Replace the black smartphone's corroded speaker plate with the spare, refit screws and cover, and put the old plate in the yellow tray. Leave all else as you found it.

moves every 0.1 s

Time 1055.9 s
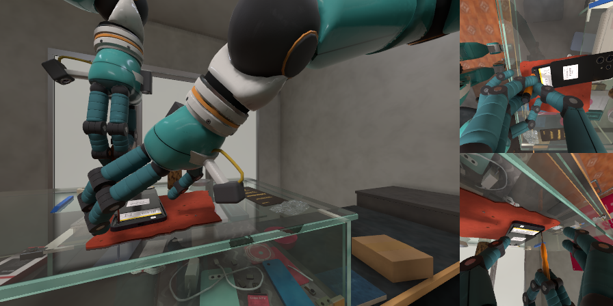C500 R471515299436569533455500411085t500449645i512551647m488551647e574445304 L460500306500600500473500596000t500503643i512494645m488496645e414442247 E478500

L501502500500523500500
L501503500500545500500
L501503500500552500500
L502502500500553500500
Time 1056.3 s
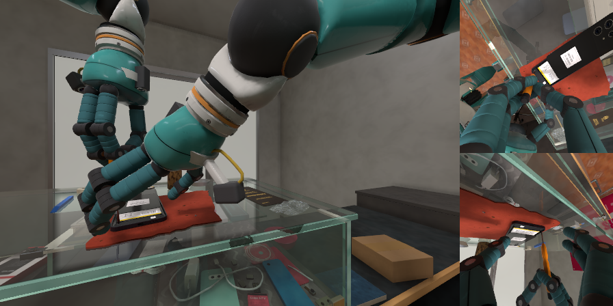C500 R471515299436569533455500411085t500449645i512551647m488551647e574445304 L460501306500600500523500597000t500503643i512494645m488496645e413445248 E478500

L502501500500554499500
L502501499500553499500e499506502
L501501499500553500500
L502501499500552500500
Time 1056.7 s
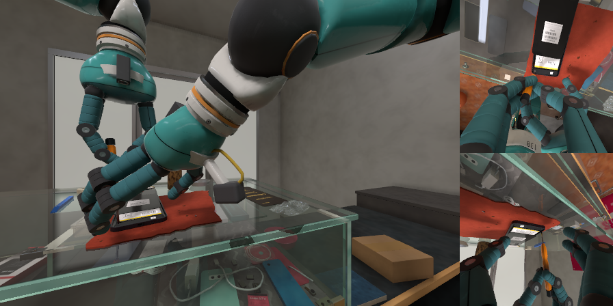C500 R471515299436569533455500411085t500449645i512551647m488551647e574445304 L461501306500600500586500551000t500503643i512494645m488497645e413448248 E478500

L501501498499553500500
L500501498499552500500
L500501498500553499500
L500501498500553499500
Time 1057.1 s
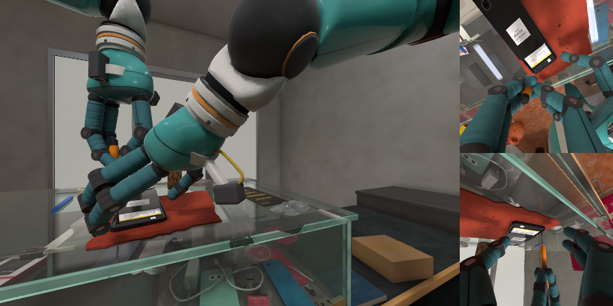C500 R471516299436569533455500411085t500449645i512551647m488551647e574445304 L462501305500600500597500474000t500503643i512494645m488497645e412452249 E478500

L499501498499552500500
L500501499499553500500e499504501
L499501499499552500500
L498501499500552499500
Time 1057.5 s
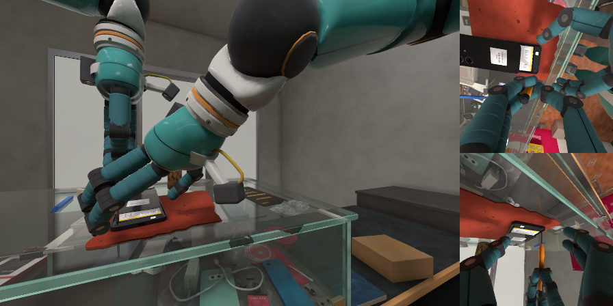C500 R471515299436569533455500411085t500449645i512551647m488551647e574445304 L461501304499600500550500413000t500503643i512494645m488497645e411454250 E478500

L498501499500552499500
L497501499499552500500
L498501500499552500500
L499501501499550500500
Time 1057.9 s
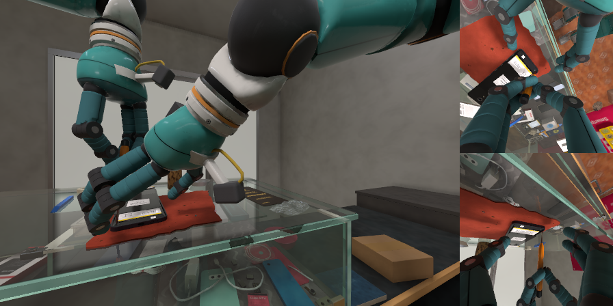C500 R471515299436569533455500411085t500449645i512551647m488551647e574445304 L460501304500600500474500403000t500503643i512494645m488496645e410457250 E478500

L499500500500531500500
L499500500
L499500500500501500500
hold
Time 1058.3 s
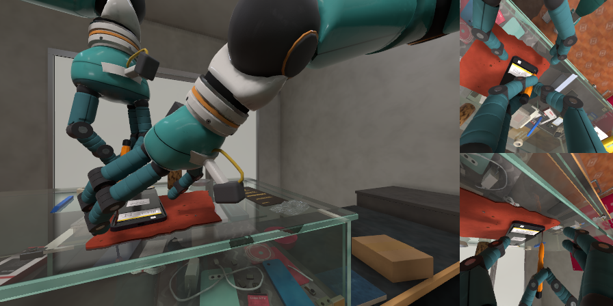C500 R471515299436569533455500411085t500449645i512551647m488551647e574445304 L460501304500600500449500414000t500503643i512494645m488496645e410458250 E478500

hold
L500499500
L500498500
L500496500
L500494500
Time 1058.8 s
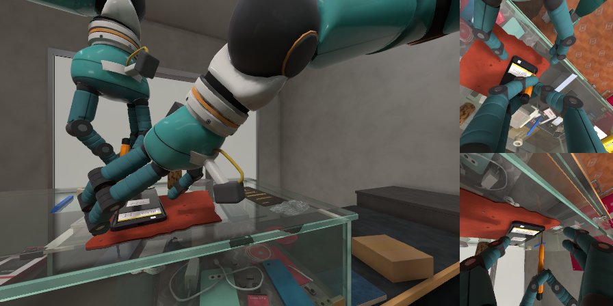C500 R471515299436569533455500411085t500449645i512551647m488551647e574445304 L460500304500600500449500414000t500503643i512494645m488496645e410458250 E478500

L500495500
L500496500
hold
hold
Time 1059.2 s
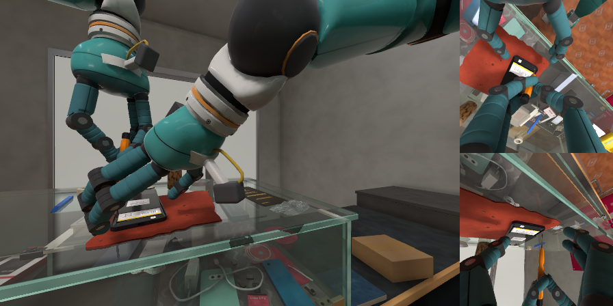C500 R471515299436569533455500411085t500449645i512551647m488551647e574445304 L460499304500600500449500414000t500503643i512494645m488496645e410457250 E478500

hold
R509499503 L506496502501482500500e505492500
R517497507 L512491504501463500500
R521496508 L515490505501455500500
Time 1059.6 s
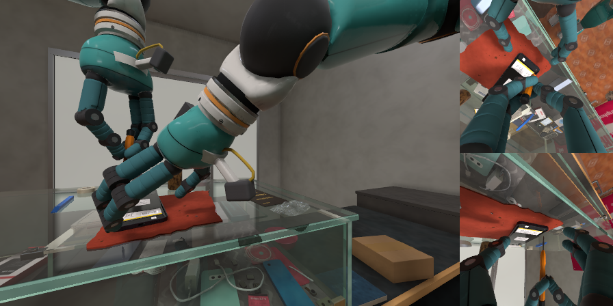C500 R474515300436569533455500411085t500449645i512551647m488551647e579445303 L463497305500600501474501403000t500503643i512494645m488496645e413454250 E478500

R521498508 L515494505501455500500
R520498509 L514495506501455500500
R519499508 L512495505501457499500
R518500507499499499500 L506497501504468493500
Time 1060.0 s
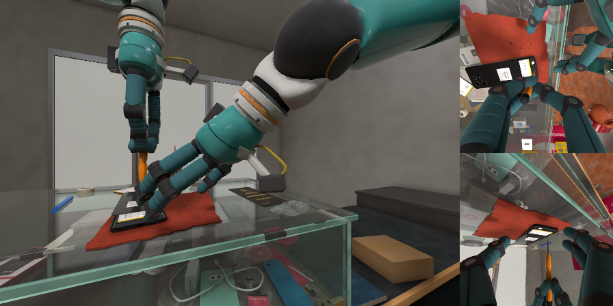C500 R483514304436569533455500411085t500449645i512551647m488551647e589445300 L468494307500600501539501408000t500503643i512494645m488496645e418451253 E478500

R516501508499497499500 L500499496509481486500
R513502508500497499500 L494503492512491481500
R513503507500497499500 L492506491514497479500
R513503507499497499500 L493509491516499478500
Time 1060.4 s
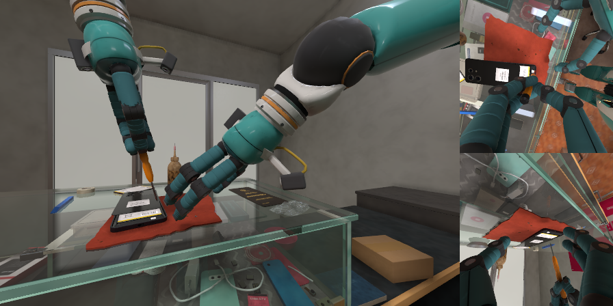C500 R490515307435570529459500409085t500449645i512551647m488551647e597445296 L468495305524595519556503417000t500503643i512494645m488496645e402457243 E478500

R514503508499497499500 L495512491516499478500
R514503508500497499500 L495515492515499478500e462532460
R513502507500497499500 L496518493515499478500
R508501504 L498522493516499478500
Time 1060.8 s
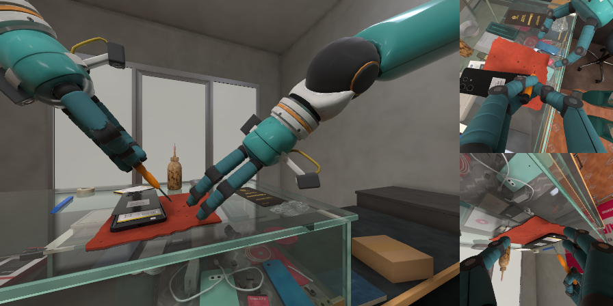C500 R495516311435571526463500407085t500449645i512551647m488551647e603445293 L466501302551575541559504419000t500503643i512494645m488496645e384471226 E478500

L499524494515499478500
L500524496514499480500
L501521498512499484500
L502517499509500488500
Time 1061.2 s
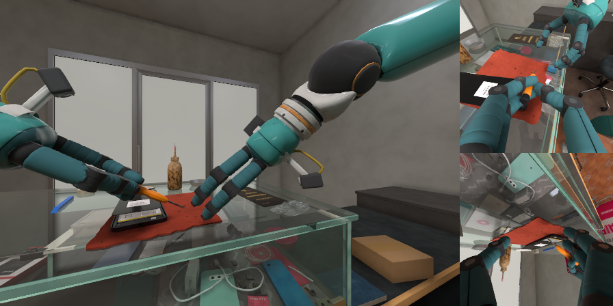C500 R496516311435572526463500407085t500449645i512551647m488551647e604445293 L466510300568548555561504421000t500503643i512494645m488496645e378489211 E478500

L502512499506500492500
L501506500503500496500
hold
hold
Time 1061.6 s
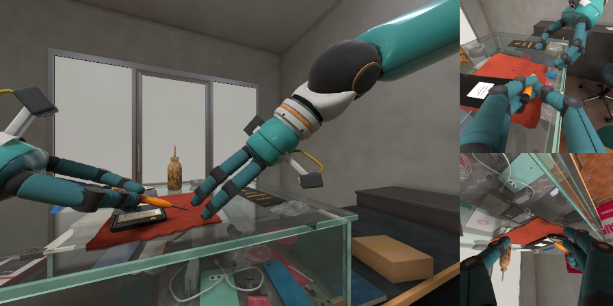C500 R496516311435572526463500407085t500448645i512551647m488551647e604444292 L467513300571540558561504421000t500503643i512494645m488496645e378494208 E478500

hold
hold
L502503501
L503506502
L503506502
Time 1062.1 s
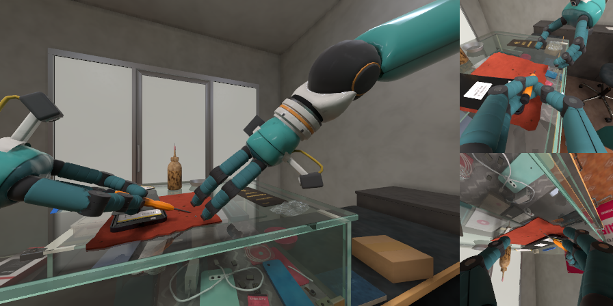C500 R496516311435572526463500407085t500449645i512551647m488551647e604444293 L468514301572540558561504421000t500503643i512494645m488496645e378495209 E478500

L502505502
L502503502
L502502501
hold
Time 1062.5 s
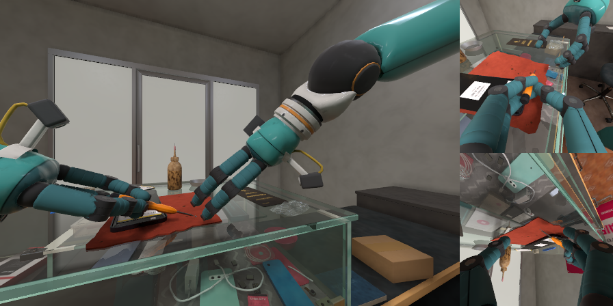C500 R496516311435572526463500407085t500449645i512551647m488551647e604444293 L469516301571540558561504421000t500503643i512494645m488496645e379496210 E478500

hold
L500500500
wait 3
L501500501
hold
L501500500
L501500500
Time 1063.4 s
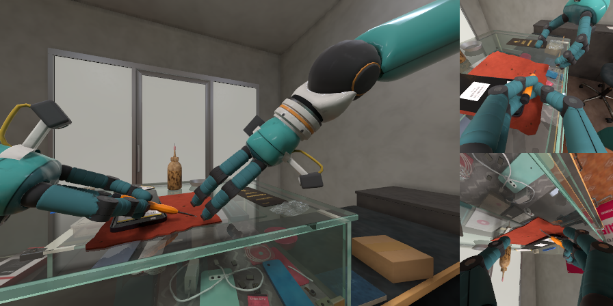C500 R496516311435572526463500407085t500449645i512551647m488551647e604445293 L469516301571540558561504421000t500503643i512494645m488496645e379496210 E478500

hold
L501501501
hold
hold
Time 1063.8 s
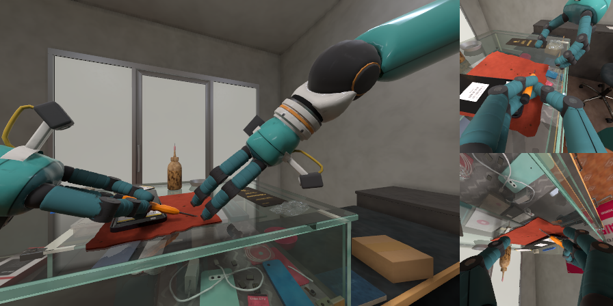C500 R496516311435572526463500407085t500449645i512551647m488551647e604445293 L469516302572540557561504421000t500503643i512494645m488496645e379497211 E478500

hold
hold
hold
hold
L500499500
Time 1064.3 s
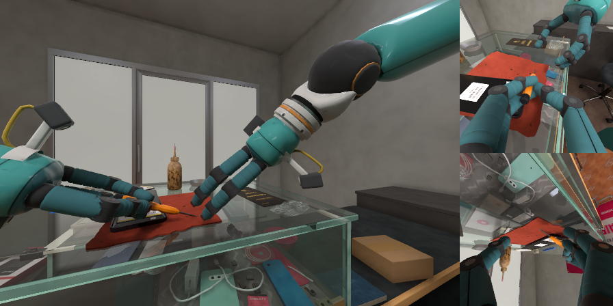C500 R496516311435572526463500407085t500449645i512551647m488551647e604444293 L469516302572540558561504421000t500503643i512494645m488496645e379497211 E478500

hold
L500498500
L500498500
L500497500
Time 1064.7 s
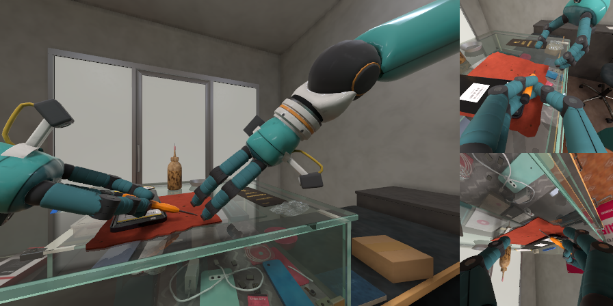C500 R496516311435572526463500407085t500449645i512551647m488551647e604445293 L469515302571540558561504421000t500503643i512494645m488496645e379496211 E478500

hold
L500499500
hold
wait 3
L500495500498500503500
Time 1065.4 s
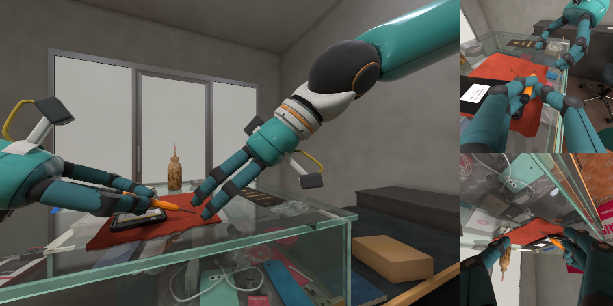C500 R496516311435572526463500407085t500449645i512551647m488551647e604444293 L469515302571540558561504421000t500503643i512494645m488496645e379496211 E478500

L499489501495500506500
L499485502494500509500
L500483503493500511500
L501480504490500514500
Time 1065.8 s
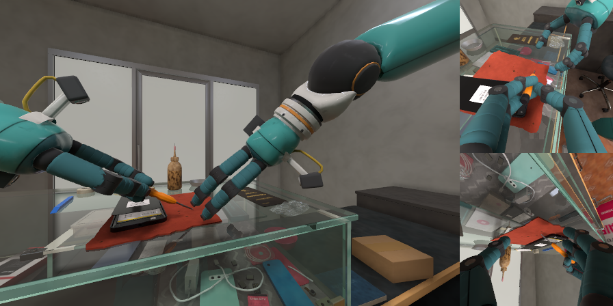C500 R496516311435572526463500407085t500449645i512551647m488551647e604445293 L469509302566553554561505421000t500503643i512494645m488496645e380487216 E478500

R499501500 L501478505488500517500
R496500499 L502478505488501519500
R492500498500501500500 L503480506487501519500
R490500497500502500500 L504483507487500518500
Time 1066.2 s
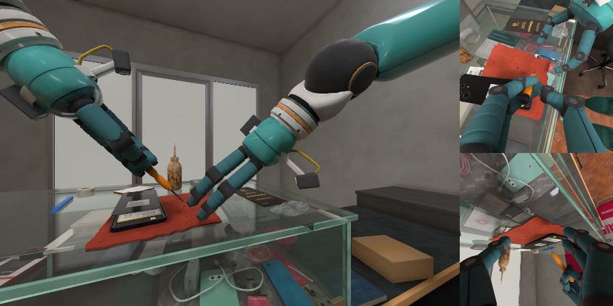C500 R494516310435572526463500407085t500449645i512551647m488551647e602445294 L469501304549577541558506419000t500503643i512495645m488496645e387471230 E478500

R490500497500503501500 L505485508488500519500e532463532
R490499496 L506488508488500519500
R490499496501502501500 L507490508488500518500
R490499497501502501500 L507494508488501518500
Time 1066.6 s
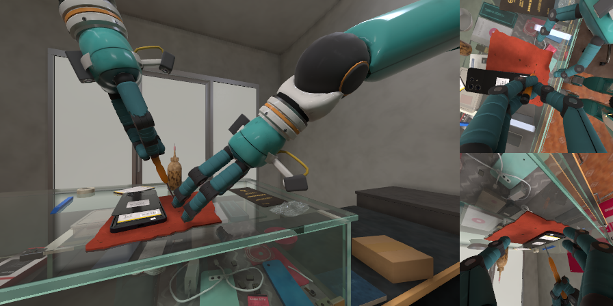C500 R490516309435571529459500409085t500449645i512551647m488551647e597445297 L471496307526594524557506418000t500503643i512495645m488496645e402458244 E478500

R490499497500502501500 L507496509488501519500
R490499497500502500500 L508500509488500519500
R490500497501502500500 L508503509488497517500
R490500497501502501500 L504503508491478508500
